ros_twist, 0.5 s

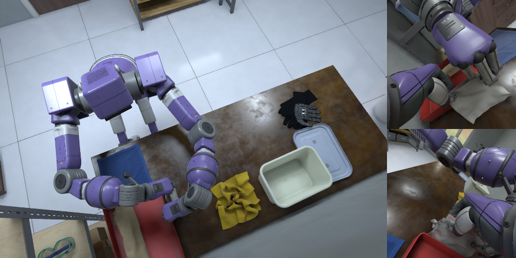R 535 91 122, 5 3 -100, -6 100 3, 2, tips 16 40 123, 23 58 124, 6 57 124, -10 43 56. L 630 97 121, 5 -2 -100, -5 100 -2, 0, tips 15 -42 122, 23 -57 125, 6 -57 124, -10 -43 55. Base. Camera 706 161 1200, -33 11 -94, 33 95 0

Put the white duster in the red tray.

right_twist: {linear: {x: 0.004, y: -0.086, z: -0.025}, angular: {x: 0.05, y: 0.00, z: 0.00}}
right_gripper: {position: 0.000}
right_thumb: {thumb_x: 0.000, thumb_y: 0.000, thumb_z: 0.000}
right_index: {index_x: 0.000, index_y: 0.000, index_z: 0.000}
right_middle: {middle_x: 0.000, middle_y: 0.000, middle_z: 0.000}
right_ring: {ring_x: 0.000, ring_y: 0.000, ring_z: 0.000}
left_twist: {linear: {x: 0.004, y: -0.085, z: -0.026}, angular: {x: 0.05, y: 0.00, z: 0.00}}
left_gripper: {position: 0.000}
left_thumb: {thumb_x: 0.000, thumb_y: 0.000, thumb_z: 0.000}
left_index: {index_x: 0.000, index_y: 0.000, index_z: 0.000}
left_middle: {middle_x: 0.000, middle_y: 0.000, middle_z: 0.000}
left_ring: {ring_x: 0.000, ring_y: 0.000, ring_z: 0.000}
cmd_vel: {linear: {x: 0.000, y: 0.000}, angular: {z: 0.000}}
